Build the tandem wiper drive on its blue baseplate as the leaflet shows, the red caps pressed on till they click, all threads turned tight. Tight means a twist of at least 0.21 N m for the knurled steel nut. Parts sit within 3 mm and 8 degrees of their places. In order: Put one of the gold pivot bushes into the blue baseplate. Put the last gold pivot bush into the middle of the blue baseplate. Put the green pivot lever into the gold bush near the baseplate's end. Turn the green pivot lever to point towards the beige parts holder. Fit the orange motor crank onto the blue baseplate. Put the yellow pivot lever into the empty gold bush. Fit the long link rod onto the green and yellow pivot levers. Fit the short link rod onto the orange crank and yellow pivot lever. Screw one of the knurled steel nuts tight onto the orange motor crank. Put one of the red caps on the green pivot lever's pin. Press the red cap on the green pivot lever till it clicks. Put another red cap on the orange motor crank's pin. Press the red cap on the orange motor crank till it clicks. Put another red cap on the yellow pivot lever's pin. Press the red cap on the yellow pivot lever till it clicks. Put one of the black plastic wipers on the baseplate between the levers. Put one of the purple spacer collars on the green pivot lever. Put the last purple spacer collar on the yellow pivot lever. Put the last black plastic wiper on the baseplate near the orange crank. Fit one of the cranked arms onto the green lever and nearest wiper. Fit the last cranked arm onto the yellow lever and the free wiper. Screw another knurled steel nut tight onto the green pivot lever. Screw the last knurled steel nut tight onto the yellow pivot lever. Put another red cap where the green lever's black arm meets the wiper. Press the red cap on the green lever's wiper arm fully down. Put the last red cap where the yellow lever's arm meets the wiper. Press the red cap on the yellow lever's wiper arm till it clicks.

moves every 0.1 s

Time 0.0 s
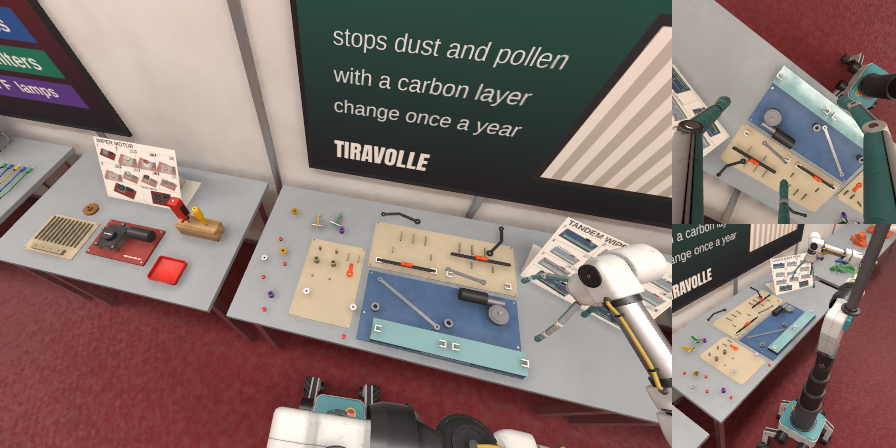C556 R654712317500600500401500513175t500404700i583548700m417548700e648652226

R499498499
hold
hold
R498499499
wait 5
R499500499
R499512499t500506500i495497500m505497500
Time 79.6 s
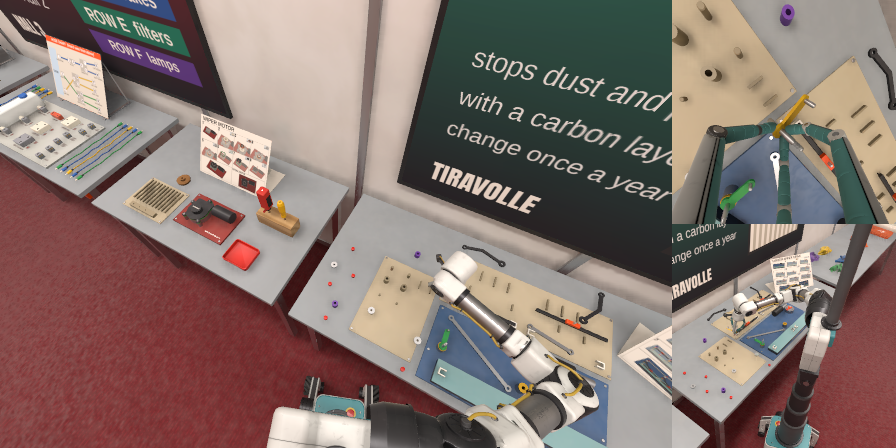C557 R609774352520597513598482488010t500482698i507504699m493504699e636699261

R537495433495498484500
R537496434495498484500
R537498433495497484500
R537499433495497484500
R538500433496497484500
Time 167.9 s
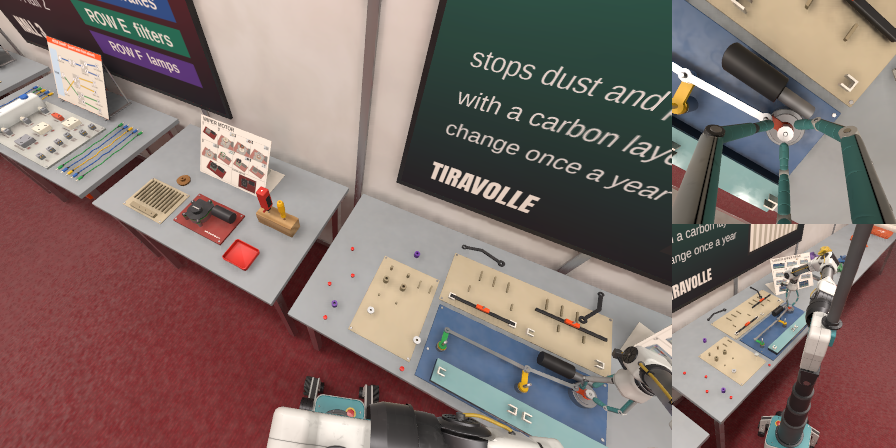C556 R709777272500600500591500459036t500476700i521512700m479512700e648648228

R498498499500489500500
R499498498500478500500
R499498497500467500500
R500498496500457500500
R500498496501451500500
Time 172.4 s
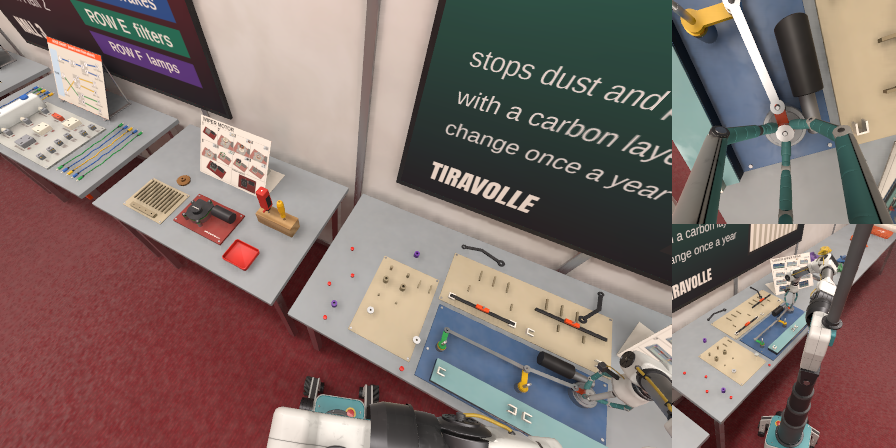C556 R709782270499600500597501525021t500484698i517505700m488511699e647651228

R498497501500505499500i463492485m522476488
R499497500500515499500
R499497498500522499500i465493486m525475486
R499497498500526500500
R499497498500521500500i465496486m524473486
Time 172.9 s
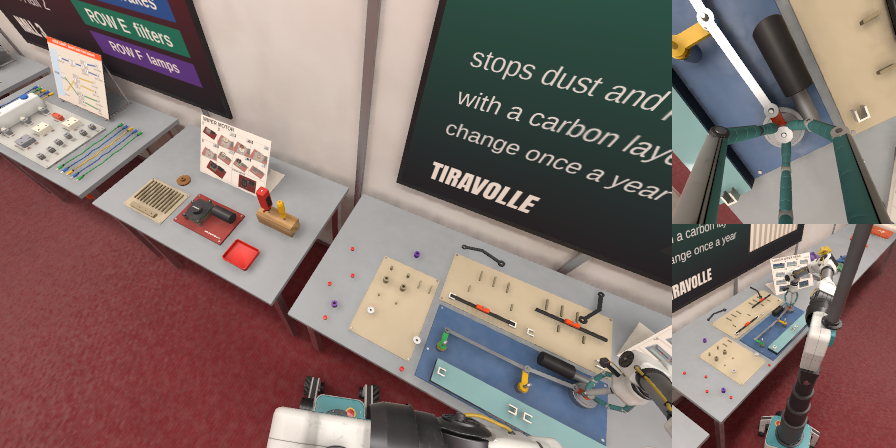C556 R709782270500600500600500501019t500485698i514502699m487512700e648651228

R499497498500514500500i464498486m523471486
Ri464500486m522469486
Ri464502486
Ri463503486m521467485
hold
Rt501521493i463503486m521466485
R499497497500503500500
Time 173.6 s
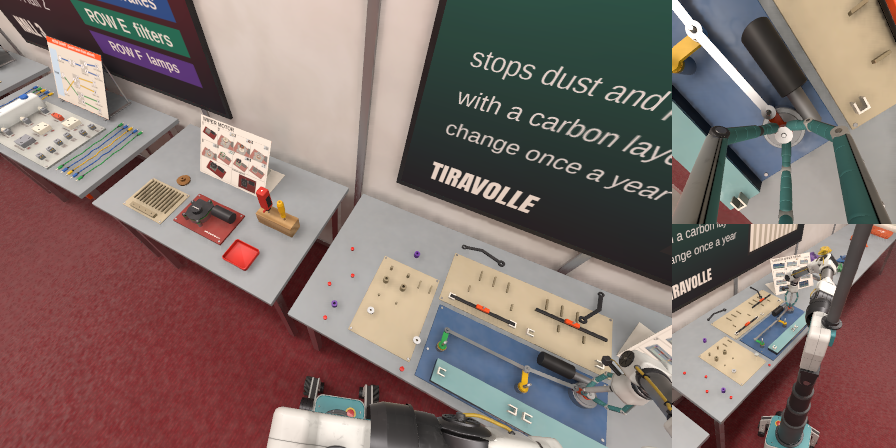C556 R709782270500600500600500493019t500485698i514503699m486512700e648651228

R499497497500507500500t501521493m520465485
R499497497500509500500
R499497497500509500500
hold
hold
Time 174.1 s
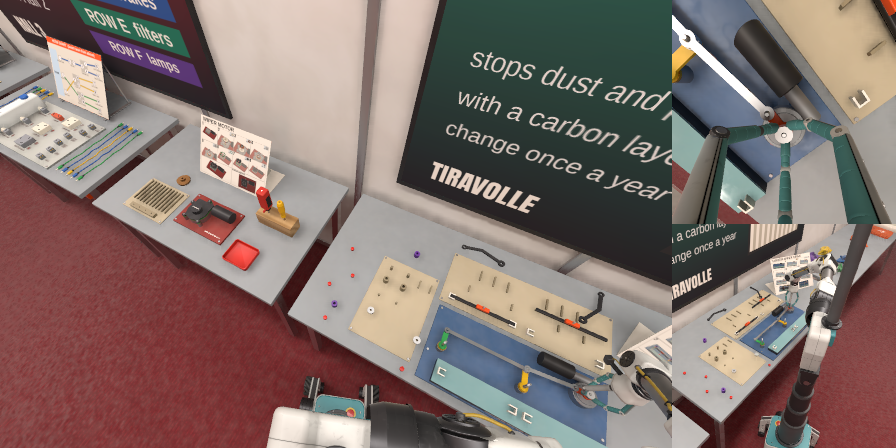C556 R709782270500600501599501484020t500485698i514502699m485511700e648651228

hold
hold
R498498499500500500500
hold
hold
hold
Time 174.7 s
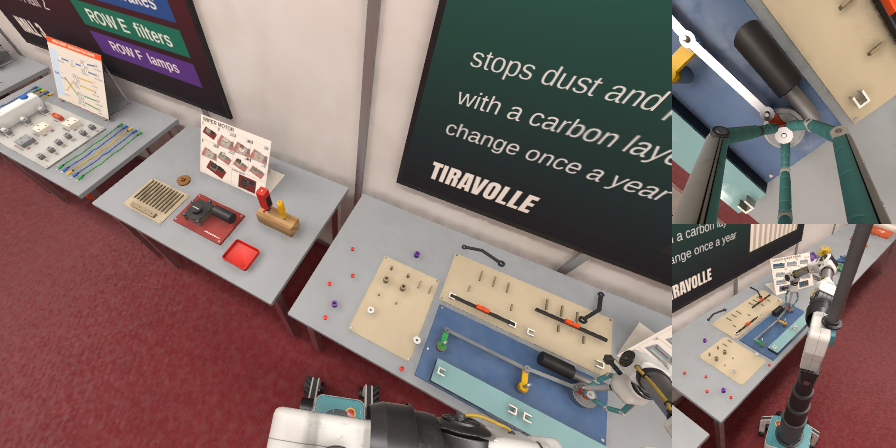C556 R709782271499600501599501485019t500485698i514503699m485511700e648651228

R498498499500500500500
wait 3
Rt501514495i474501491m518477490
Rt500504499i492501498m505493498
Rt500499500i501500500m499500500
Rt500499500i501501500
Rt500498500i501502500m498500500
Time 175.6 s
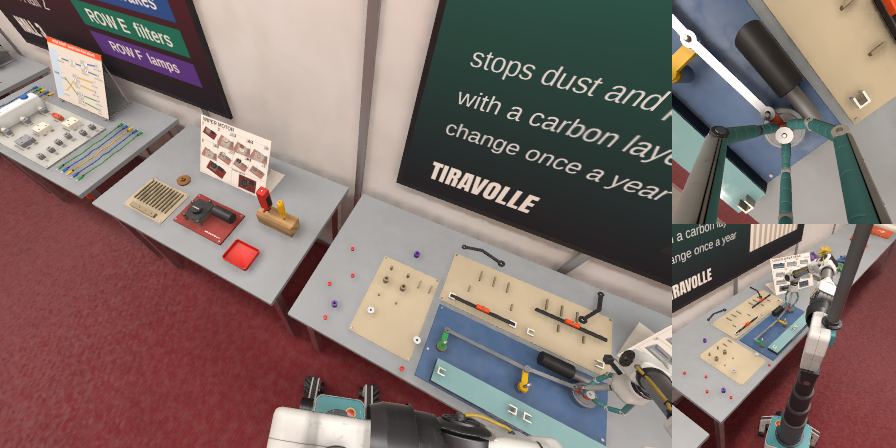C556 R709782271499600500599501485024t500483698i516503699m483513700e648651228

Rt500498500i501502500m498500500
Rt500493500i506506500m494502500
Rt500493501i507509500m495501500
Ri505507500m497500500
Ri501504500
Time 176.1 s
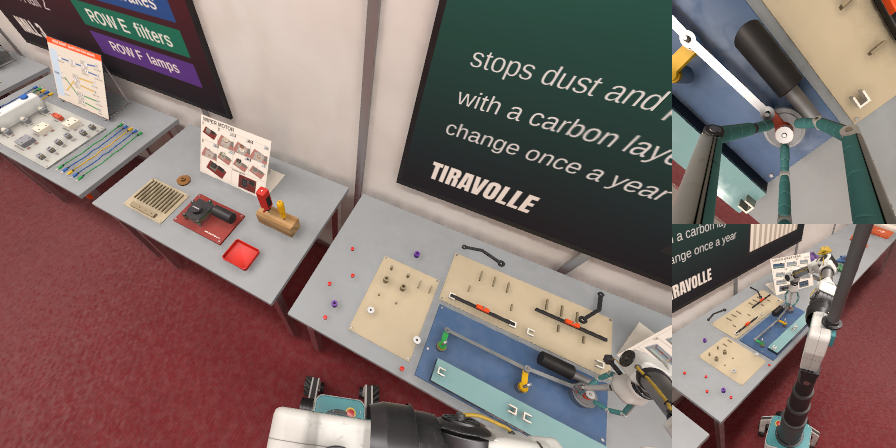C556 R709782271499600500599501485039t500475699i523512700m478514700e648651228

Rt500499500m500499499
hold
hold
Rm500499500
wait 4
R498499500500502499500
hold
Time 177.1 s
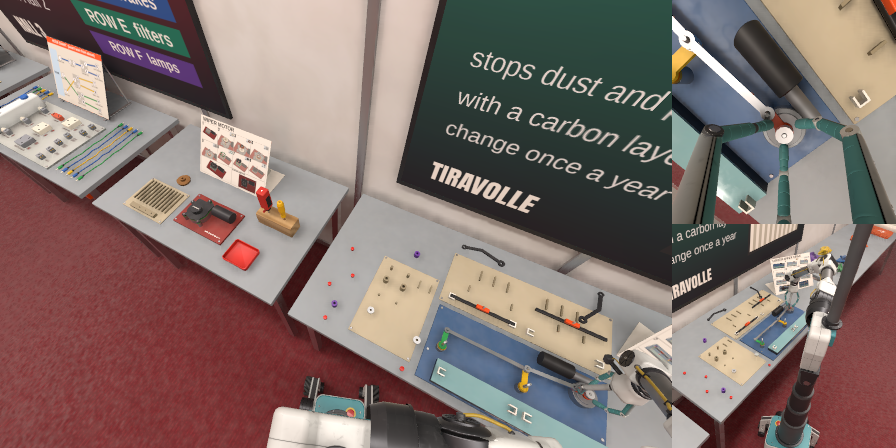C556 R709782271500600500599500484038t500475699i523513700m478512699e648651228

hold
Rt500499501
hold
Rt500498501
hold
R498496500t500503500i497499500m503499500
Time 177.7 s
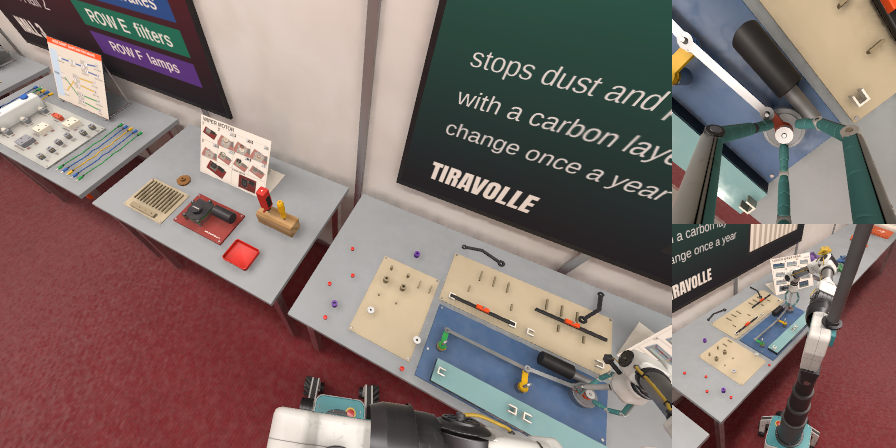C556 R709782271500600500599500483038t500476700i522513700m478512699e648651228

R495485500t500504500i495498500m504498500
R489473502500499500500t500502500i498499500m501499500
R472471510500494500500t500505498i494496498m507496498
R453476519500488500500t500508498i491495497m509495497
R437485528500484500500
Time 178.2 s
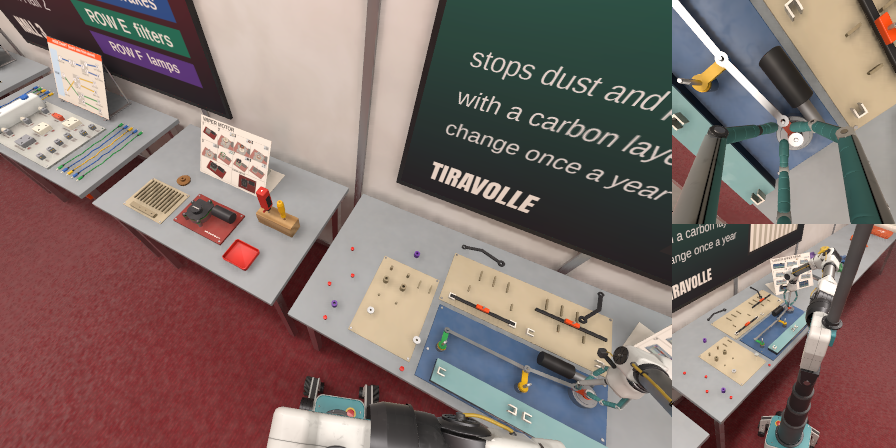C556 R699773275500600500600500491017t500485698i513507697m487508697e647641226

R429490532500482500500t500497502i503502502m497502502
R426494534500482500500t500494502
R425495534500481500500
R424495535500481501500
R424495535500481501500
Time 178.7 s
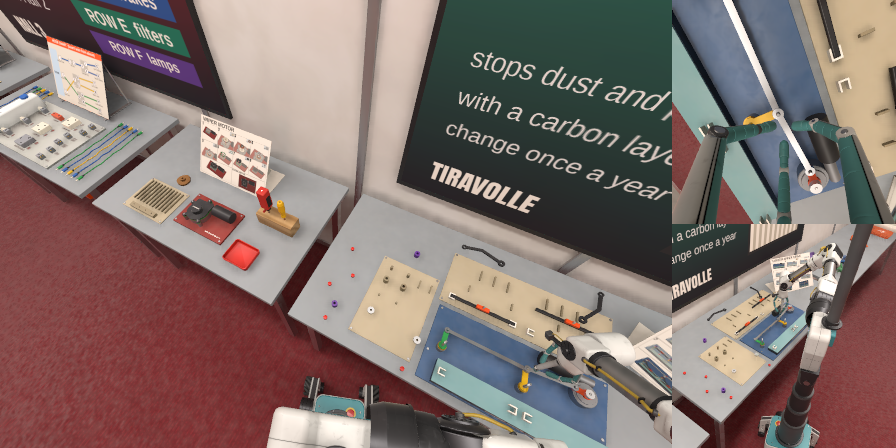C556 R669771290500600500598500518027t500480700i517510700m483510700e646634226

R424495534500482501500
R425496534501482501500
R425496534501481501500
R425497535501481500500
R425498535500481500500
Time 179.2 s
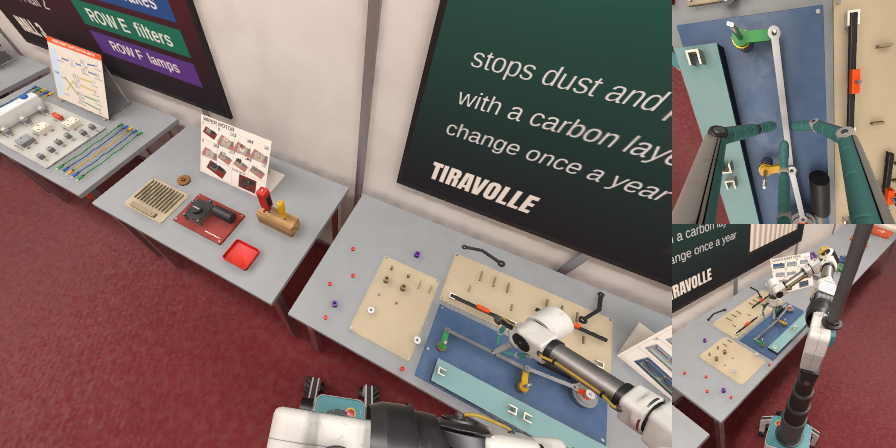C556 R638770304500600500590500544028t500480700i517510700m483510700e648643229

R425499535500482500500
R425500535500482500500
R425500534501482500500
R425501534501481500500
R425502535500481500500e478583539
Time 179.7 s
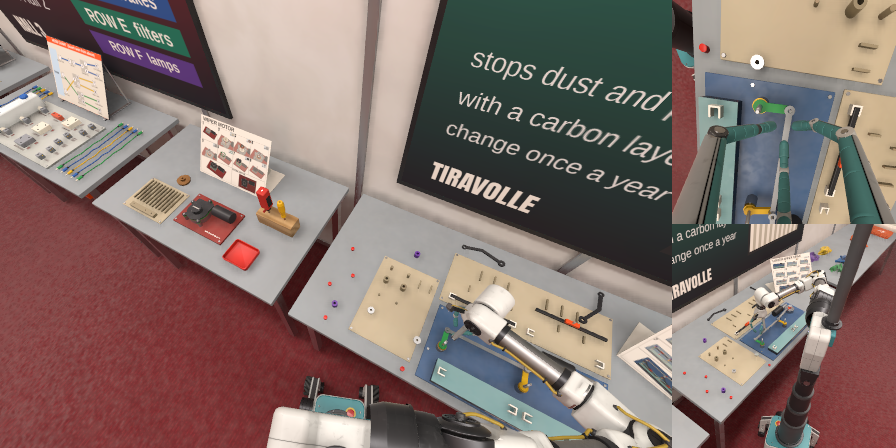C556 R606771319500600500574500567028t500480700i517510700m483510700e647677237

R425504535500481500500
R425504535500481500500
R425505535500481500500
R425506534500482500500
R425507534500482500500
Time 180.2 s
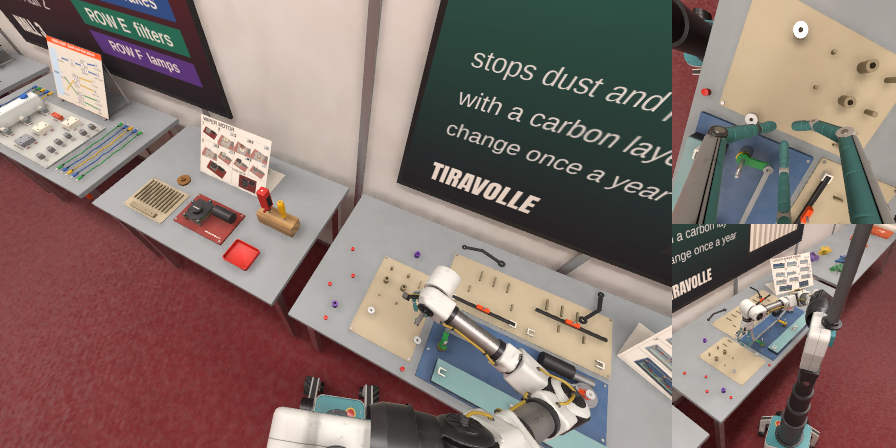C556 R576773334500600500554501584028t500480700i517510700m483510700e632707259

R425508534501482500500
R426509534501481500500
R426510534501481500500
R426511534500481500500
R426511534501482500500e447510549
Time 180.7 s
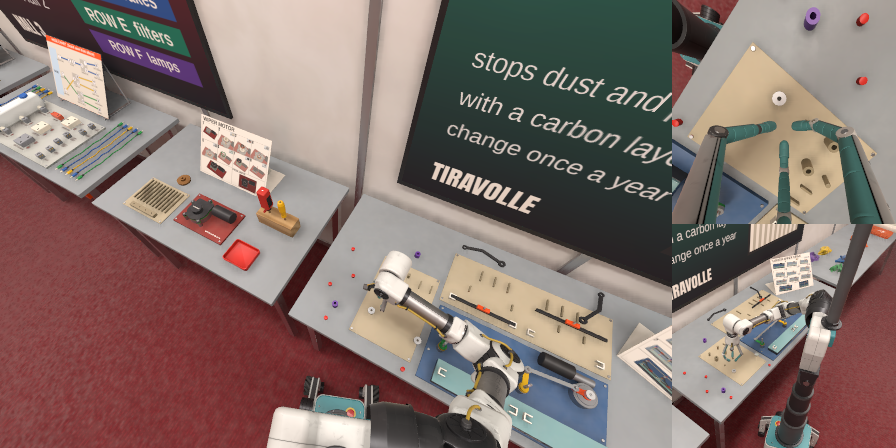C557 R545778348500600499529501596028t500480700i517510700m483510700e610719282

R426511534501482500500e446505547
R426511534501482500500e445501545
R426511534501482501500
R427511533501482501500
R430510531501482500500
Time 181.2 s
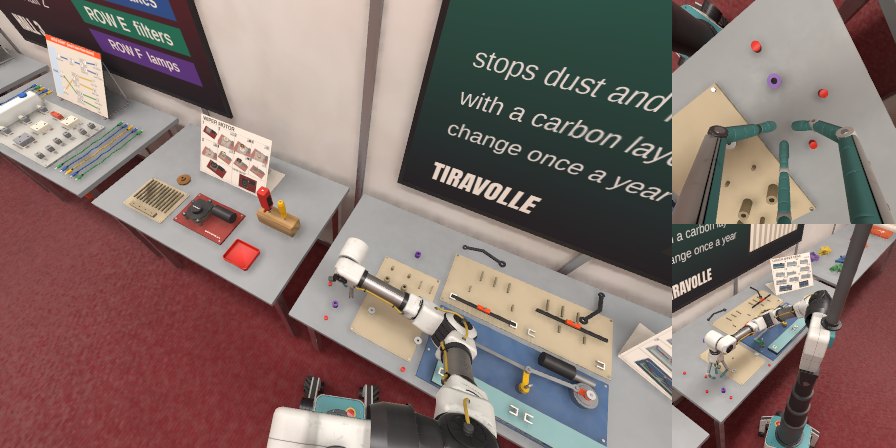C557 R515783363500600499503501600028t500480700i517510700m483510700e586720301

R436509529501484500500
R449506523501487500500
R464504516501491501500
R481502508
hold
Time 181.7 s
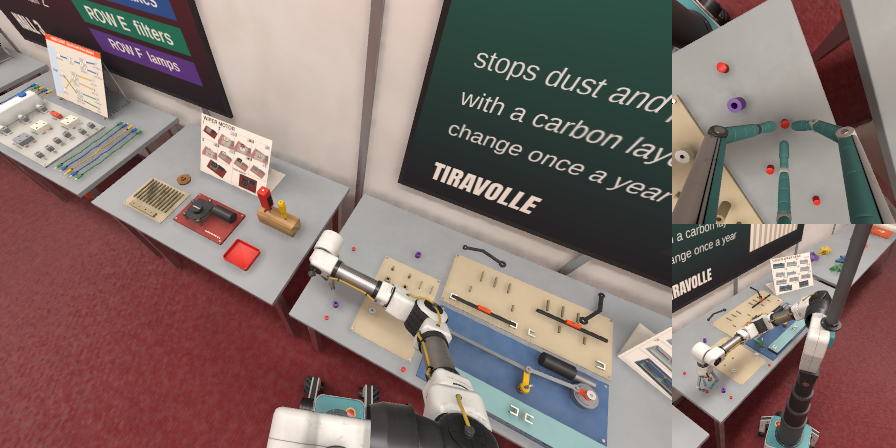C557 R499786371500600499487501599028t500480700i517510700m483510700e568717310

R498499500
hold
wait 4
R500500499
hold
hold
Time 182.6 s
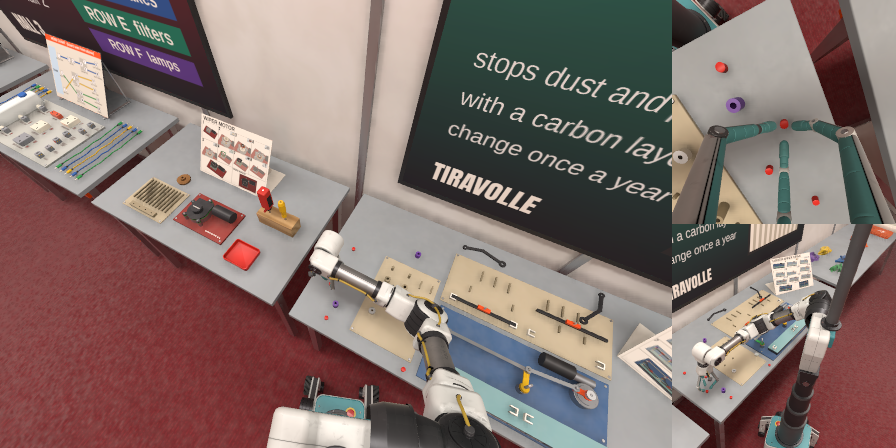C557 R498786371499600500487500599028t500480700i517510700m483510700e567717310

hold
R498506499500500499500
R497512498
R497516498
R498515498
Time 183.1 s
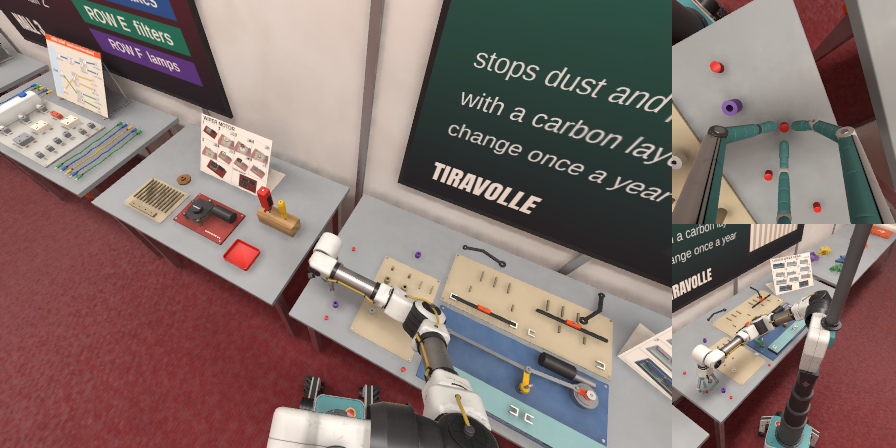C557 R498790371500600500487500599028t500480700i517510700m483510700e566718309

R499514499
R498513499
hold
hold
R499500499
hold
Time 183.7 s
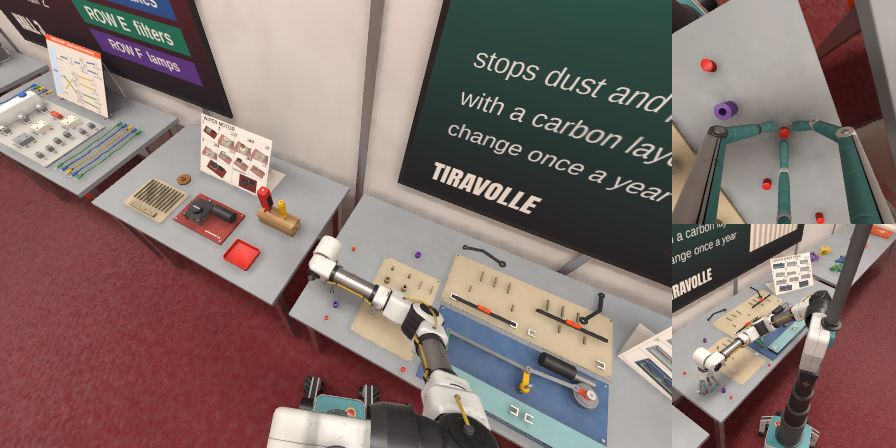C557 R498794370500600500487500599028t500480700i517510700m483510700e565719308

hold
Rt500506500i495497500m505497500
hold
Rt500506500
Rt500506500i495497500m505497500
Rt500506500i495497500
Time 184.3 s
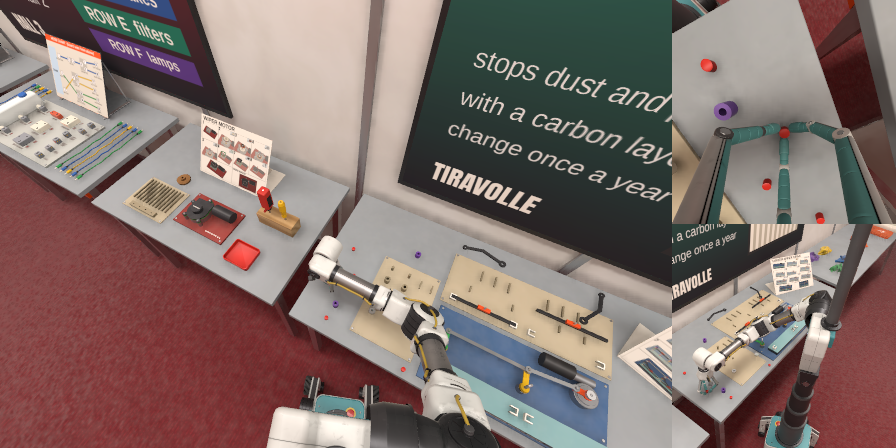C557 R498794370500600500487500599015t500487700i512507700m488507700e565719308

Rt500502500m505497500
Rt500504498i495497497m506497497
Rt500507496i490494495m510494495
Rt500508497i491495496
Rt500507498
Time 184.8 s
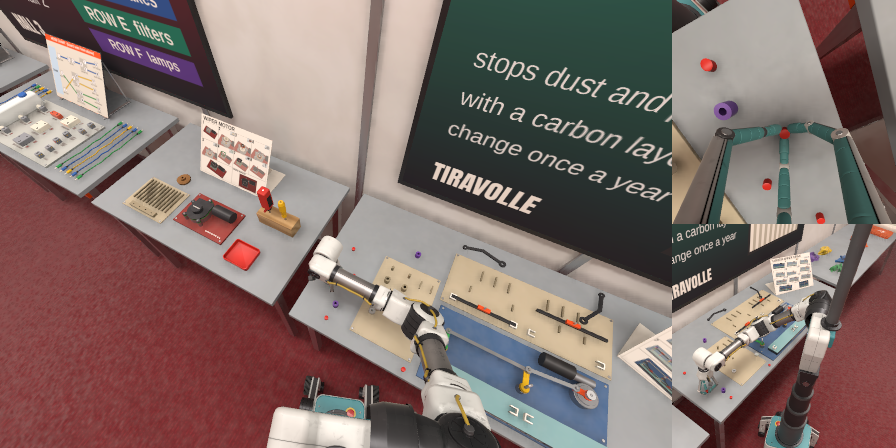C557 R498794370500600500487500599011t500490699i511506699m489507699e565719308

Rt500506498
hold
hold
R503488498e508495503
R510478495e517494502
